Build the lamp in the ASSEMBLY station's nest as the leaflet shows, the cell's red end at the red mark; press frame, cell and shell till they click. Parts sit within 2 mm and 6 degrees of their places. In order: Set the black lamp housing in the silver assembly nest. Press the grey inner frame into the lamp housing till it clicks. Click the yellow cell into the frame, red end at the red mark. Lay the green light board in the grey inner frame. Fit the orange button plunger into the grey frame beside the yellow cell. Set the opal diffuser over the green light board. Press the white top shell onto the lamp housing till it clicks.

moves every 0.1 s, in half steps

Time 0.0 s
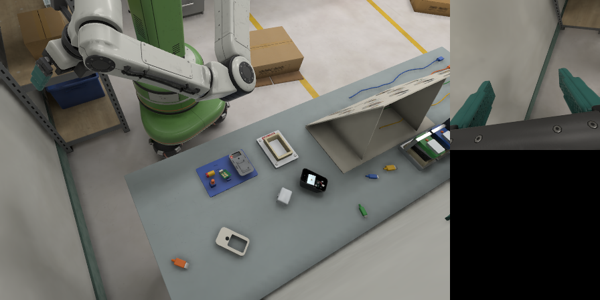C559 R410617365434575509549533581094e511624378

R500500500500500500481
R518504496499500496500
R543510492498498492500
R571516486495496489500
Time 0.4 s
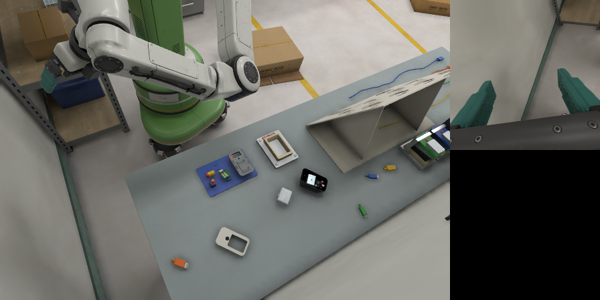C559 R416619364437577507549532581086e514624378

R590522481496494484500
R602524478496494482500
R606524478496494482500
R608524477496494482500e570496519
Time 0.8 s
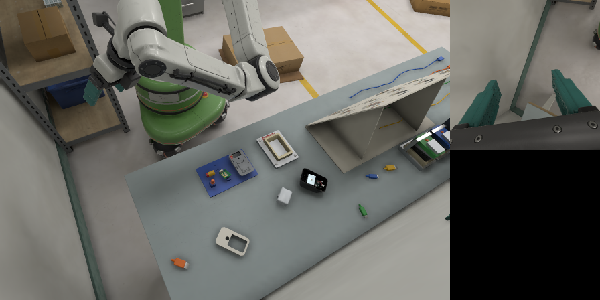C559 R438624359446584502549529582075e528625381

R606524478495496481500e582478518
R606524478495496481500e585470521
R606524478497494480500e586464525
R606524478497494480500e583464530
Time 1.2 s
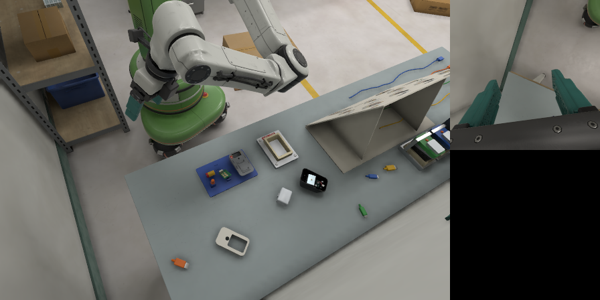C559 R460630354459591497549525583075e546620386

R608524477495494481500e573470532
R608524477498494482500e572466537
R606524478498494482500e566470538
R608522477498494482500e556478536
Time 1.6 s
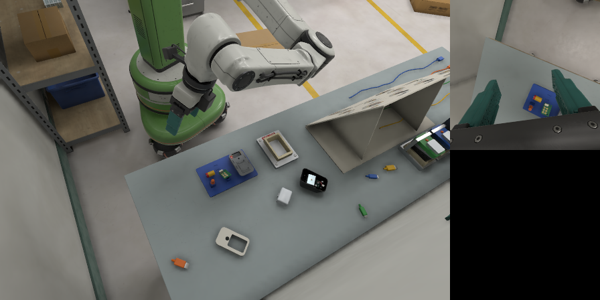C559 R483635349471596493549520585075e561614393

R606522479497494480500e556470538
R606522479497494480500e554458539
R608522477497494480500e548470540
R608524477498494482500e540484538
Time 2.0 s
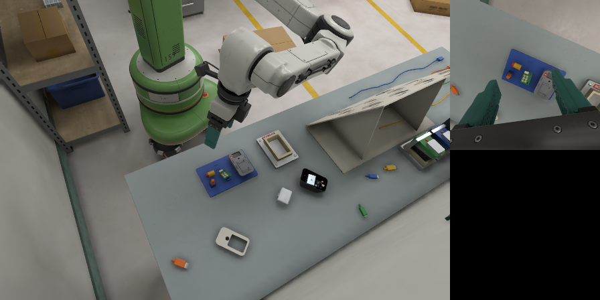C559 R506640344485598491547515587075e572607402

R606524479498494482500
R606522479497494480500
R608522479497496480500
R608522479499494480500
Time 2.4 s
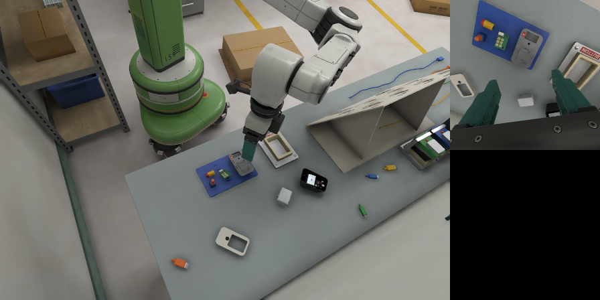C559 R530645340499599489546510588075e579606409

R608522479500494482500e520484524
R606520478498494482500e520480524
R606520479497494480500
R604520480499494480500
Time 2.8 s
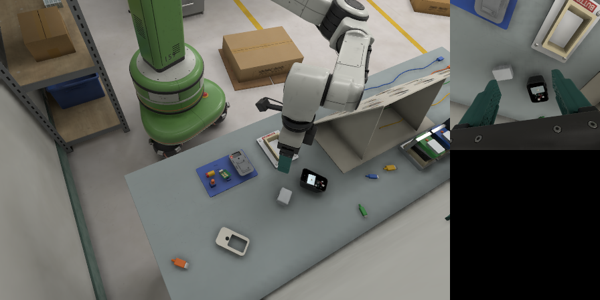C559 R552650335514598489543505590075e583603414

R600520481500494482500
R589518484498496484500
R574514485499496486500
R549508489e502488501
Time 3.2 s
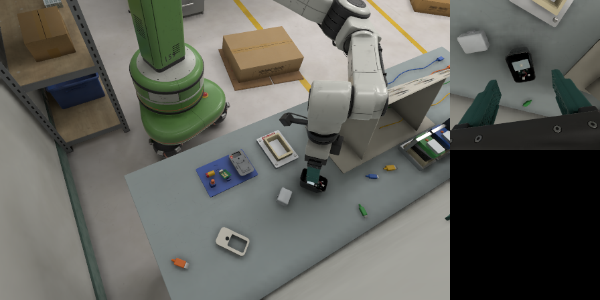C559 R570654331524596489540500592075e584602415

R519504495499498496500e502490501
R504500501500500498500e500498498
hold
R498498500500500500485
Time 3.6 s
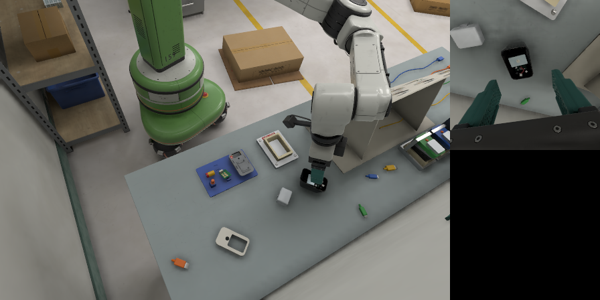C559 R572654331525596489540500592075e584601416

R499510496
R498526492
R498538490500498500500
R500540492
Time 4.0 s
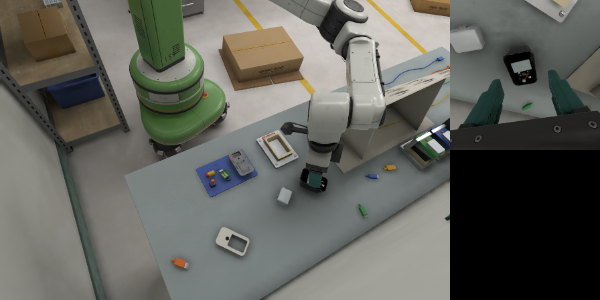C559 R571660330525596490539500592061e583604414

R499538494
R500534498
R500526500
R500520500
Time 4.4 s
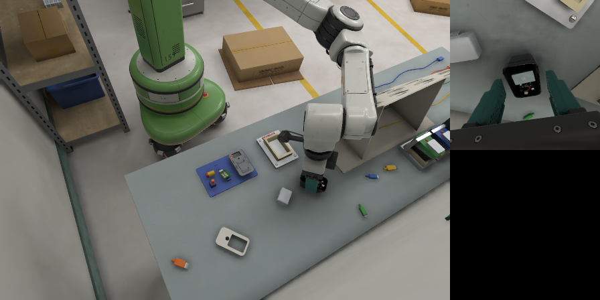C559 R572667329525596490539500592060e582608414

R500512500
R500508500
R500504500
hold
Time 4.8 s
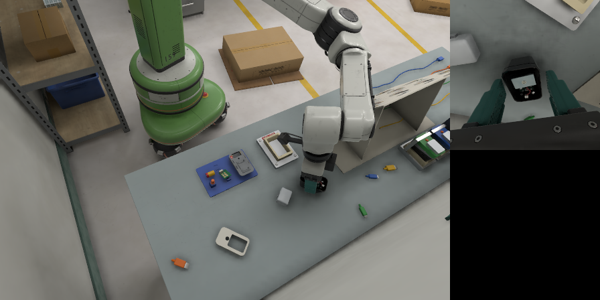C559 R572668329525596490539500592060e582609414

R498500500500500500460
R500500500500500500460
R500500500500500500460
hold
R498498500500500500460
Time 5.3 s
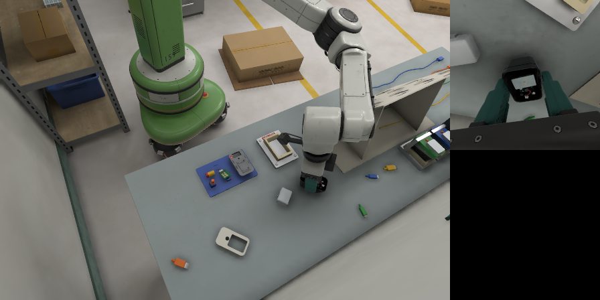C559 R572669329525596490539500592046e582609414

R500498500500500500460
R500498500500500500490
R500500500500500500490e502490501
R498500500500500500490e502490501
